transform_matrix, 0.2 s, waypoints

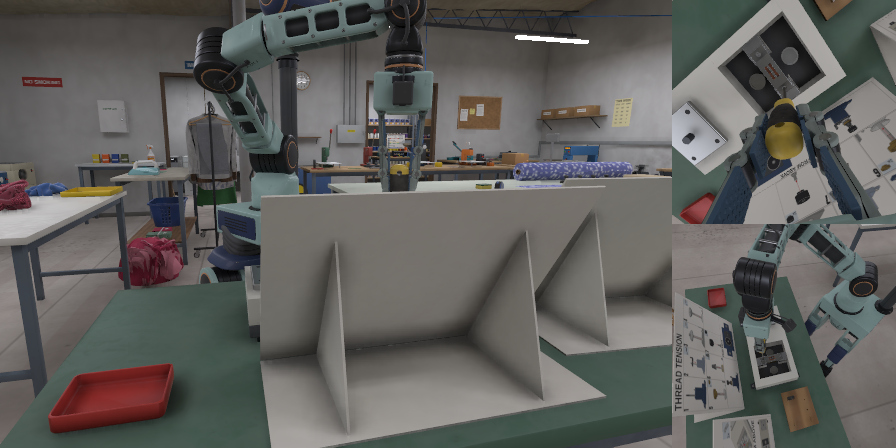R 516 -78 248, -1 0 -100, 79 62 -1, 31. Base. Camera 960 -654 318, -71 68 -20, 69 72 0
matrix: -0.618 0.786 -0.005 0.516 0.786 0.618 -0.004 -0.078 0.000 -0.007 -1.000 0.248; gripper: 0.031
base: 0.000 0.000 0.000

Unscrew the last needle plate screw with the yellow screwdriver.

matrix: -0.171 0.985 -0.001 0.515 0.985 0.171 -0.001 -0.077 -0.001 -0.001 -1.000 0.255; gripper: 0.000
